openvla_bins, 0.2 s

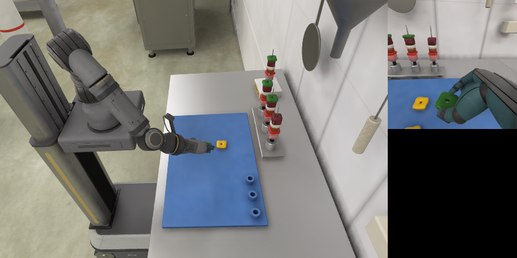R 38 56 908, 34 6 94, 90 26 -34, 20, tips 13 16 104, 12 61 105, 6 37 56. Base. Camera 794, -7 -70 -71

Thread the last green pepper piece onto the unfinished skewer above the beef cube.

155 122 107 131 149 148 16 128 128 128 128 128 128 128 128 128 128 128 128
